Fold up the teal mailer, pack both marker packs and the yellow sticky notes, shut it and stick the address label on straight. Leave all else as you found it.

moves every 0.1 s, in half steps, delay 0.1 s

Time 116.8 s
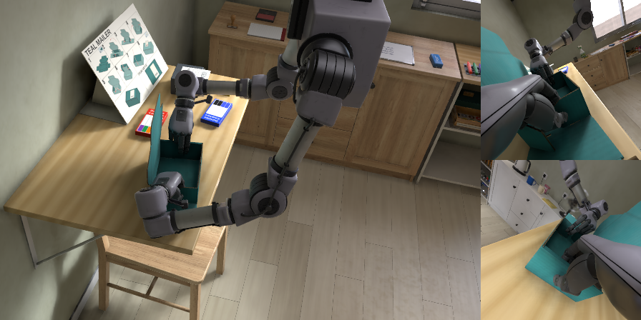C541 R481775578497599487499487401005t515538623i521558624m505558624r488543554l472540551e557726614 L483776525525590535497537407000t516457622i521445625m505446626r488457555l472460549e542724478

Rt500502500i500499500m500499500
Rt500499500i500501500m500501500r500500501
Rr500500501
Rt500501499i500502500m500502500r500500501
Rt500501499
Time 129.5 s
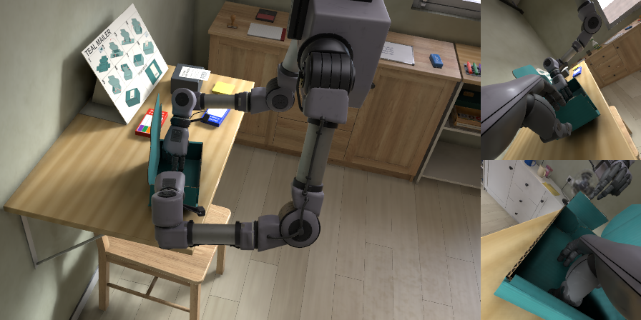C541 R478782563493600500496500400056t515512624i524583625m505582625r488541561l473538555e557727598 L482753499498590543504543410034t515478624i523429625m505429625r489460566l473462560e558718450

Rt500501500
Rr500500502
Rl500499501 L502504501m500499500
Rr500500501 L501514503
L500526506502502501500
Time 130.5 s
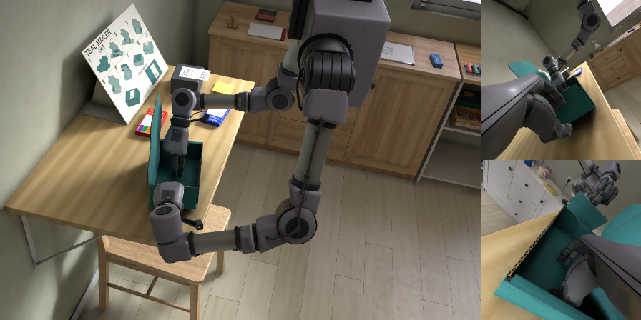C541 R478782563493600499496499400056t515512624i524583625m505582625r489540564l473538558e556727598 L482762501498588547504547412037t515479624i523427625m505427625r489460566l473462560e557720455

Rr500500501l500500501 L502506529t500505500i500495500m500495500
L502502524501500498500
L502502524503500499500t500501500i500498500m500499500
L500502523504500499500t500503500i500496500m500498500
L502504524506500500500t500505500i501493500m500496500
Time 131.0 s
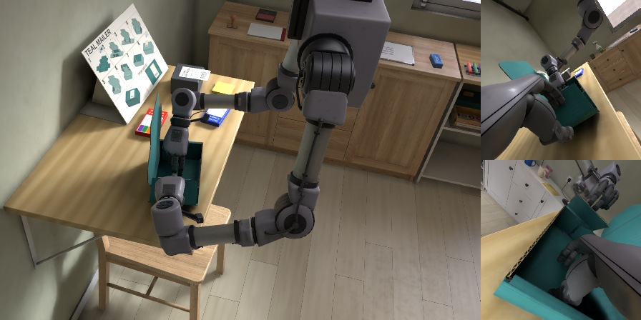C541 R478782563493600500496500400056t515512625i524583625m505583625r489540565l473538559e556727598 L482764510498587549504549413047t515484624i523422625m505422625r489460566l473462560e557723461

L502504524506500500500i501493500
L501504526508500501500t500501500i500497500m500499500
L499506532516500502500t500502500i500497500m500498500
L500508540525500501500t500500501i500499500m500499500
L501506545519500501500i500500499
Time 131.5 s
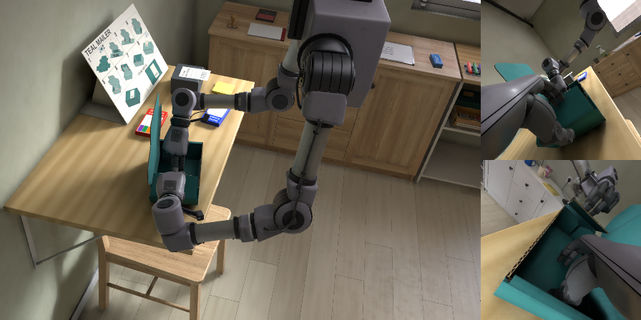C541 R478782563493600500496500400056t515512625i524582625m505583625r489540565l473538559e556727598 L482765517498582557503557418057t515488624i524416625m505418625r489460566l473462560e556724467

L501506543508500501500t500499500i500501500m500502500
L501508537492500499500m500501500
L502510530477500498500t501491499i500504500m500504499r500500499l500500499
L501510520473498499500t501492500m500503500r500500498l500500498
L501510509477500500500t501492500i500504500m500504500
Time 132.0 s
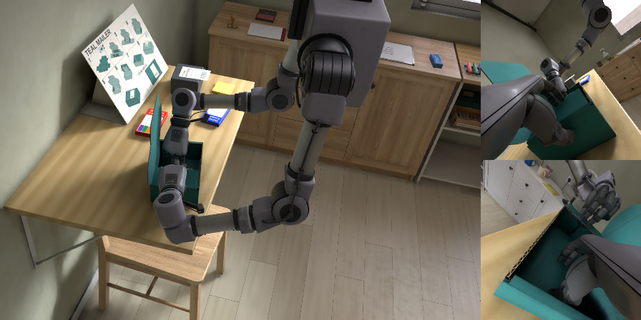C541 R478782563493600500496500400056t515512625i524582625m505583625r489540565l473538559e556727598 L482767528498582557503557418056t515489624i524417625m505418625r489460566l473462559e556726476

L501510504481500499500t501494500i500504500m500504500r500500498
L501510504483500500500i500504500m500506499l500500499
L501510503485500499500t500495499
L503508499490500498500t500495499i500503500m500505499
L501508496490500498500t500495499m500504500
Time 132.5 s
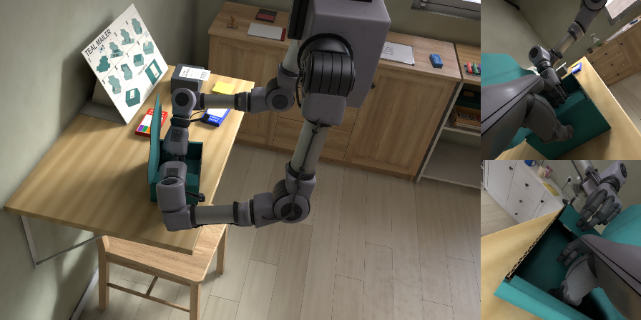C541 R478782563493600500496500400056t515512625i524582625m505583625r489540565l473538559e556727598 L482769529498591541504541409043t515482624i523423625m505423625r489460563l473462557e557726477

L501510496490500498500t500496500i500502500m500504500
L501508498t500496500i500502500m500504500
L501506496i500502500m500504500
L501506496t500496500i500503500
L503508497m500504500
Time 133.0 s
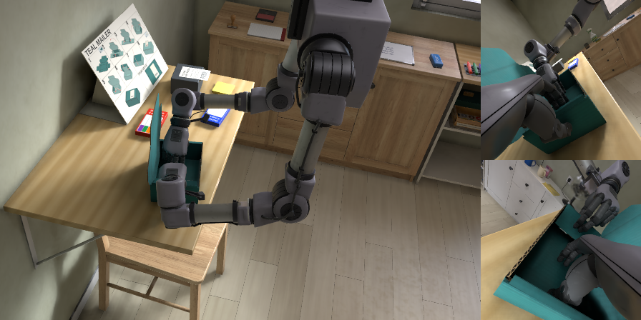C541 R478782563493600500496500400056t515512625i524583625m505583625r489540565l473538559e556727598 L482771528499594535504535407036t515477624i523426625m505427625r489460563l473462557e556726477

L503508497t500496500i500502500m500504499
L504508495502500501500t500496500i500502500m500504499
L502506494510502502500t500496499i500503500m500504499
L503506492519504501500m500504500
L502506490523504500500t501496499m500505499
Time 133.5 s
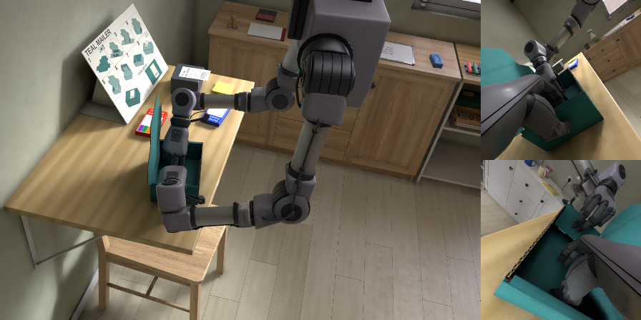C541 R478782563493600500496500400056t515512625i524583625m505583625r489540565l473538559e557727598 L482772527498592538503538408030t515474624i523429625m505429625r489460563l473462557e556726476

L502508490522504499500i500503500
L503506492513502500500t500498500i500504499m500506498
Lt500498500m500507498
Lt500497500i500506499m500508498r500500499
Lt500496500l500500499
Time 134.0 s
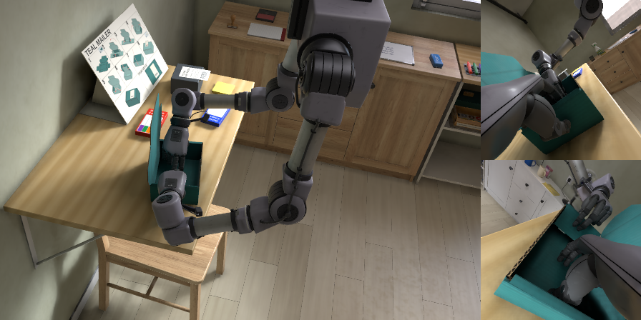C541 R478782563493600500496500400056t515512625i524583625m505583625r489540565l473538559e556727598 L482773526499586552501552414028t515472623i523429625m505429625r489460563l473462557e554726475

Lt500495499i500506499m500509497
Lt501494499i500506499
Lt501491498i499509498m500511496r500500499
Lt501490498l500499499
Lt501489498i499510498m500512496
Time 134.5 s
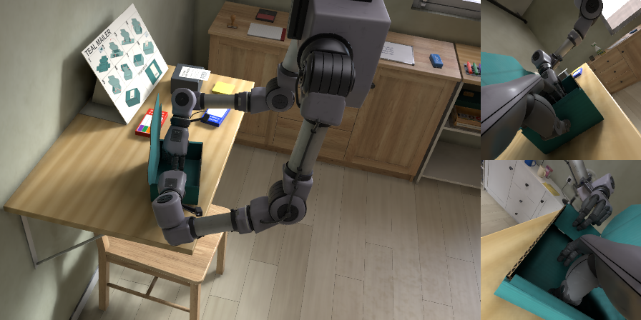C541 R478782563493600500496500400056t515512625i524583625m505583625r489540565l473538559e556727598 L482773526499586551501551414026t515471623i523430625m505430625r489460562l473462556e554726475

Lt501489497m500510497r500499499
Lt502488497i499507498m500510497
Lt502487496i499508498m500510497
Lt502486496i499508498m500511496
Lt502484495i499509498m500512496r500500499l500500499
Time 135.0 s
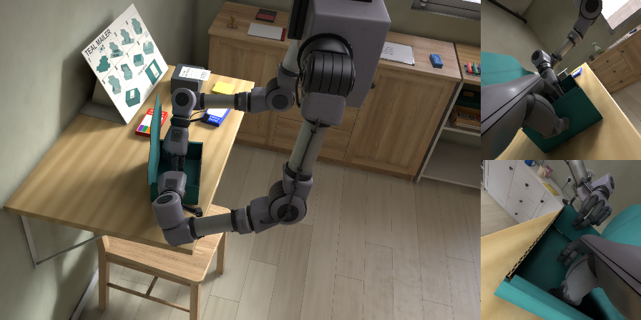C541 R478782563493600500496500400056t515512625i524583625m505583625r489540565l473538559e556727598 L482773525499586551501551414016t515467623i522436624m505436625r488459561l473461555e554726475

Lt502483494i499510497m500512495
Lt502481494i499511497m500513495
Lt503480493m500514494
hold
Lt503478492i499512496m500514493r500500499l500500499
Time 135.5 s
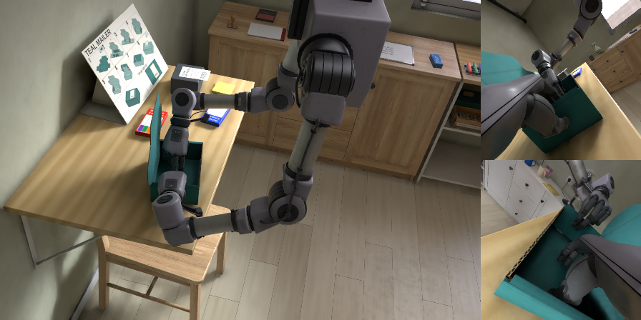C541 R478782563493600500496500400056t515512625i524583625m505583625r489540565l473538559e556727598 L482773525499586551501551414014t514466623i522437625m505437625r488459560l473461554e554726475

hold
Lt503476490i499513495m500515492
hold
Lt504475490i499514495m500516492
Lt504474489m500517492r500499499l500499499
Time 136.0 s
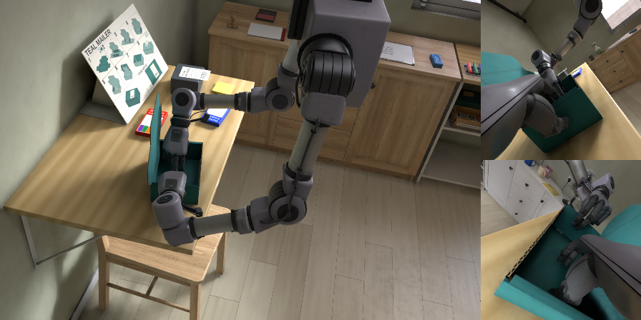C541 R478782563493600500496500400056t515512625i524583625m505583625r489540565l473538559e556727598 L482773525499586551501551414013t514466623i522437625m505437625r488459559l473461553e554726475

hold
L503506499t504472488i499515494m500518491
L503514499t505471487i499516494
L503520499m500519490
L504522501498500499500i499517493m500520489r500500499
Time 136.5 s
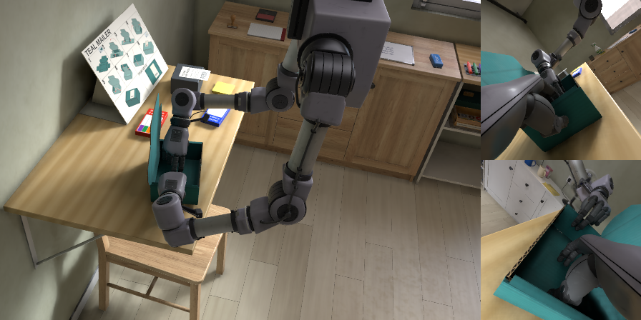C541 R478782562493600500496500400056t515512625i524582625m505583625r489540565l473538559e556727598 L482774525499586551501551414010t514463622i522437625m505437625r488458558l472460552e554726475

L503520503496500499500t504474488i499518493m500520489
L504516506496500499500
L504514508490500498500t505472485m500517492l500500499
L504514508483500500500
L503514510479500499500t505471484i499516493m500517492r500499499
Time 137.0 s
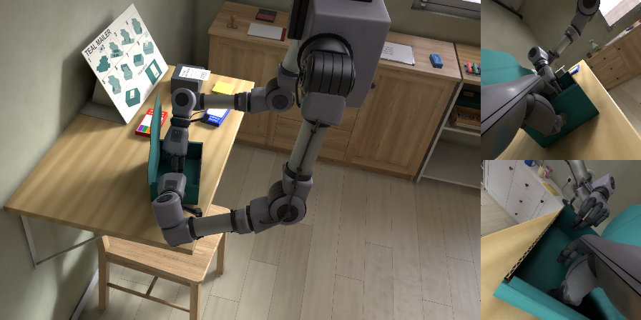C541 R478782562493600500496500400057t515511625i524582625m505583625r489540565l473538559e556727598 L482775524499589546500546411004t515458620i522440624m505440623r488458557l472460552e554726475

L504514512477498498500
L504514512475498497500t506470483i499517493l500499499
L504514512475500497500
L503512514473502499500
L503510514472502496500
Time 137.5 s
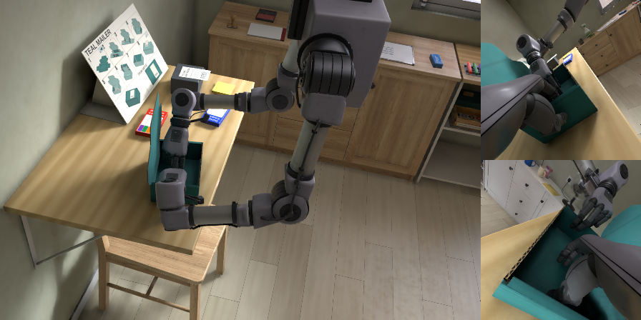C541 R478782562493600500496500400057t515510625i524581625m505583625r489540565l473538559e556727598 L482775524498596527501527404003t515458621i522440624m505440623r488458553l472460551e556726476

L504510512480500497500
hold
hold
Lt506468481
Lt505470483i499514494m500515493
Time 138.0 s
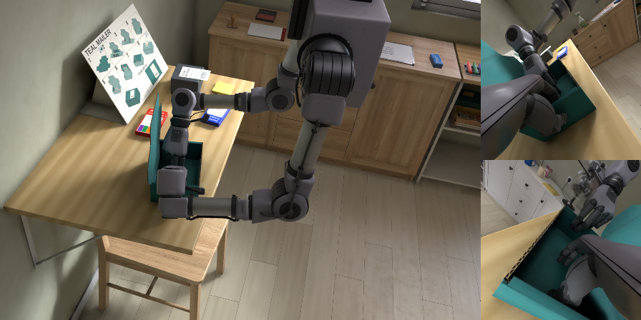C541 R478782562493600500496500400057t515511625i524581625m505583625r489540565l473538559e556727598 L482775525498599516501516401003t515459621i522441623m505441623r488457556l472460551e556727479

L504514508499500497500t504477488i499510496m500511495
L504520508497500497500t504482491i499508497m500509496
L504524508496500499500t503485494i500506498m500508497
L504526508494500498500t503486495i500505499m500506498
L504530508t502488496i500504499m500505498
L504534508t502489496i500503499
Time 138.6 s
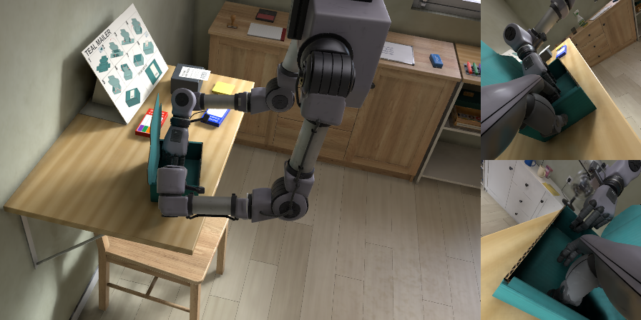C541 R478782562493600500496500400057t515510625i524581625m505583625r489540565l473538559e557727598 L482775525498599514500514401004t515461621i521442623m505442623r488457555l472460551e556727480

Lt502489496m500504499r500500501
L507532505496500494500m500503499
Lt501489497i500501500
Lt501490497
L505530504
